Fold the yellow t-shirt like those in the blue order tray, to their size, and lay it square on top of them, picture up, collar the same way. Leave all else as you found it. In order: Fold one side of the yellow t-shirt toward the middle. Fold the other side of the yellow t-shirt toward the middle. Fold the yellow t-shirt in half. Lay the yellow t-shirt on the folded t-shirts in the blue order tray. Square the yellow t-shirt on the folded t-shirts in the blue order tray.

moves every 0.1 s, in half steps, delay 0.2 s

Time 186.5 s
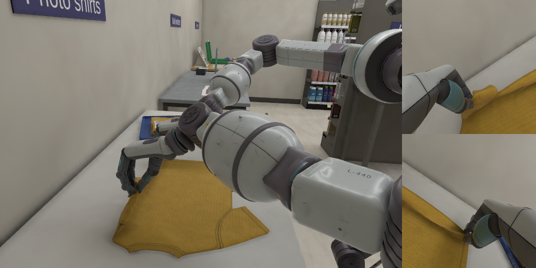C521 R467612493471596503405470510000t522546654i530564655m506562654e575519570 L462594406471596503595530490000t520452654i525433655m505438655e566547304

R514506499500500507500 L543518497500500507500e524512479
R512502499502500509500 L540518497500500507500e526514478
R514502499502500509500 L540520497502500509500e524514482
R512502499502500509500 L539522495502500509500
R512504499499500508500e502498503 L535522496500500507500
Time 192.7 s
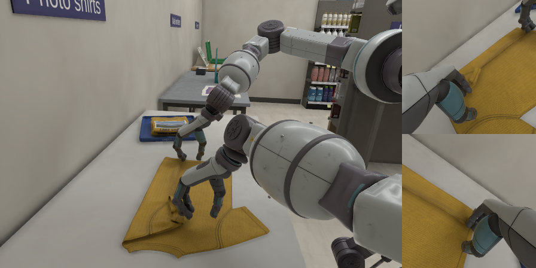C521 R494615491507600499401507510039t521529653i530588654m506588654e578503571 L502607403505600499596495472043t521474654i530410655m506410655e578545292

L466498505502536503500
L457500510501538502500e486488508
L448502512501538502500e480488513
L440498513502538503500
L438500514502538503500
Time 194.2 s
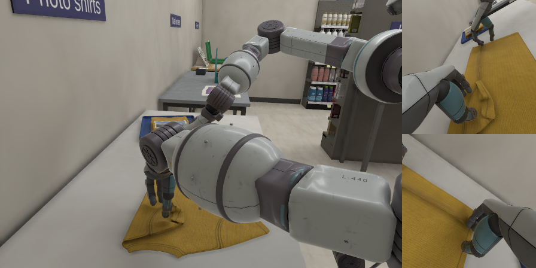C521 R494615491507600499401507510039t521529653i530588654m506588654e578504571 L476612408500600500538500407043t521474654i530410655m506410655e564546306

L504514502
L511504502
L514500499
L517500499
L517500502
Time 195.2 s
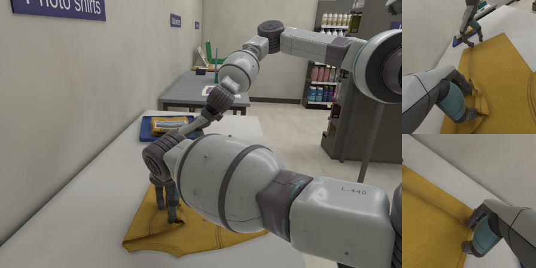C521 R494615491507600499401507510039t521529653i530588654m506588654e578504571 L482615409500600500531500405043t521474654i530410655m506410655e566548304

L526502505
L526500505
L528500504
L528498504
L531500504
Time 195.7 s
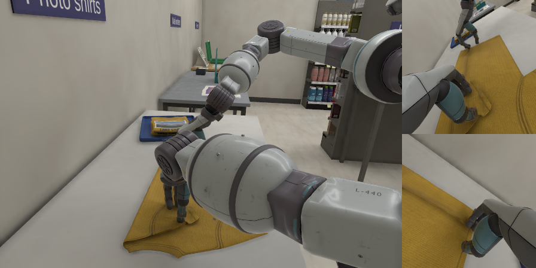C521 R494615491507600499401507510039t521529653i530588654m506588654e578504571 L488615410500600500531500405043t521474654i530410655m506410655e569547301

L532500506
L534502505
L534500505
L536500505e512490486
L532500506e510494490
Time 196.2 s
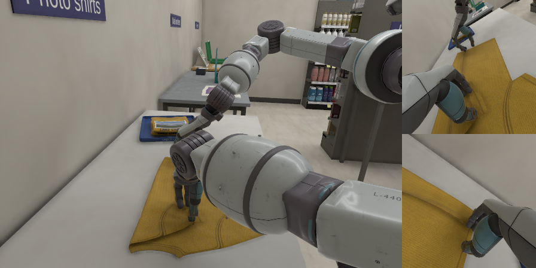C521 R494615491507600499401507510039t521529653i530588654m506588654e578504571 L497615411500600500531500405043t521474654i530410655m506410655e572547298

L521500504e507494492
Le502500499
hold
hold
hold
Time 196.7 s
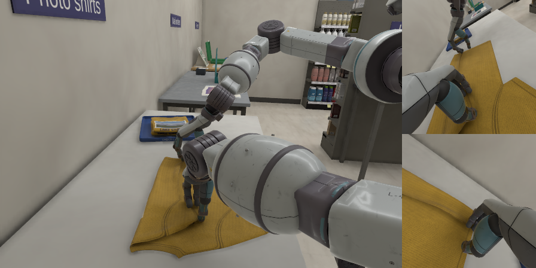C521 R494615491507600499401507510039t521529653i530588654m506588654e578504571 L501615412500600500531500405043t521474654i530410655m506410655e573546296

L500496500
L502484499
L504470499500502500500
L504464499500504500500
L503468500500506500500
L500480500
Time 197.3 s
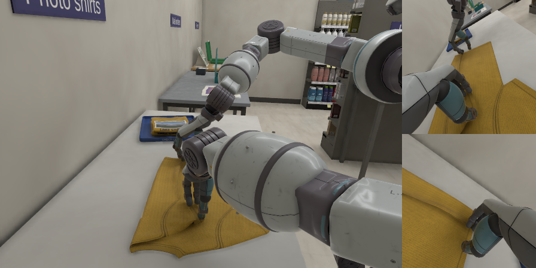C521 R494615491507600499401507510039t521529653i530588654m506588654e578503571 L501611412500600500531500405043t521474654i530410655m506410655e573544296

hold
hold
L500500500
hold
L500496500500502500500t500503500i500497500m500497500
L502492499500504500500t500506500i500494500m500493500
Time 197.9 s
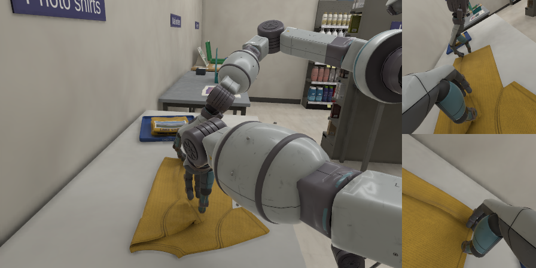C521 R494615491507600499401507510039t521529653i530588654m506588654e578503571 L501608412500600500528500404043t521474654i530410655m506410655e573544296

L496492495500508500500t500510500i500491500m500490500
L488496491500510500500t500511500i500489500m500489500
L472500486500514500500t500512500i500489500m500489500
L457500480500520500500t500512500i500488500m500489500
L445500474500522500500t500512500i500489500m500489500e475502524
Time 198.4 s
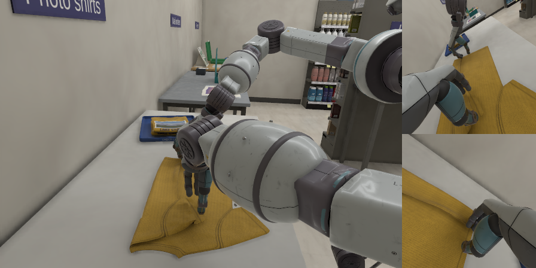C521 R494615491507600499401507510039t521529653i530588654m506588654e578503571 L498607410500600500520500402072t521488654i530396655m506395655e572544297

L440500470500524500500t500512500i500489500m500489500e472502529
L437500470500524500500t500511500i500489500m500489500e467504535
L440500470500522500500e468508537
L448502474498518501500e470504533
L458500482498516501500
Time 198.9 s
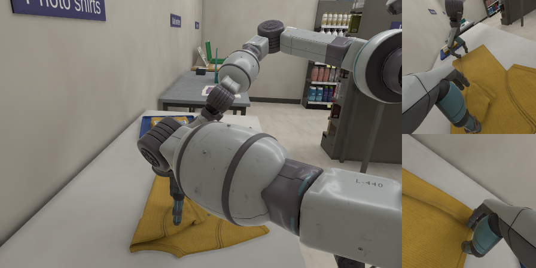C521 R494615491507600499401507510039t521529653i530588654m506588654e577503571 L484606403500600501501501400103t521504654i530380655m506381655e566545304

L473502488498512501500
L484502495
L492508496497504500500
L494514499
L494520499500502500500
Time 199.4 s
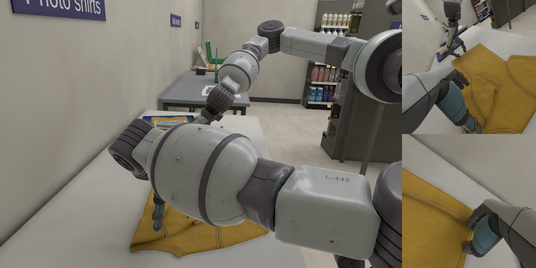C521 R494615491507600499401507510039t521529653i530588654m506588654e578503571 L478607400500600500492500400105t521505654i530379655m506380655e562546309

L496524498500502500500
L496526498
L497526500
L500522500
hold
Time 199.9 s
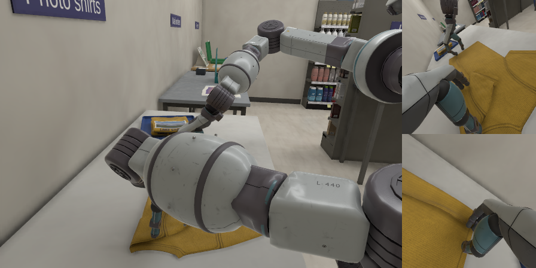C521 R494615491507600499401507510039t521529653i530588654m506588654e578503571 L477613400500600500490500400105t521505654i530379655m506380655e561549311

hold
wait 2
L498502504
L496504508501502502500
L496506511
L497506510
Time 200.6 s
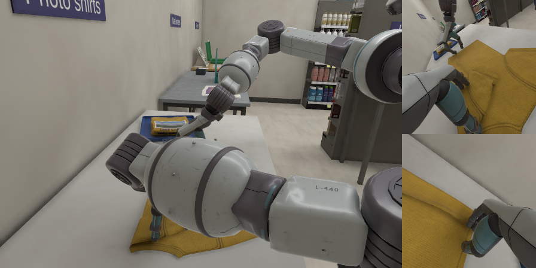C521 R494615491507600499401507510039t521529653i530588654m506588654e578503571 L476615401500600500490500401105t521505654i530379655m506380655e561550311

L498504507
hold
hold
hold
hold
